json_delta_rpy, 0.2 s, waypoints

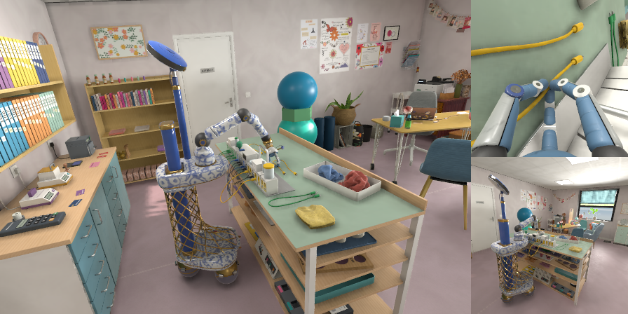R 591 -68 885, 10 -70 -71, -81 -47 36, 4, tips 0 -11 147, 7 4 146, -9 6 146. Base. Camera -78 -1723 1660, 19 91 -36, 97 -24 -8

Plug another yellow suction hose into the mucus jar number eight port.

{"arm": {"position": {"x": 0.2, "y": 1.8, "z": -6.0}, "rotation": {"roll": -0.1, "pitch": 0.0, "yaw": 0.6}, "grip": 0.00, "thumb": {"thumb_x": 0.0, "thumb_y": 4.5, "thumb_z": -2.0}, "index": {"index_x": -2.5, "index_y": -1.9, "index_z": -1.4}, "middle": {"middle_x": 4.5, "middle_y": -2.9, "middle_z": -2.1}}}
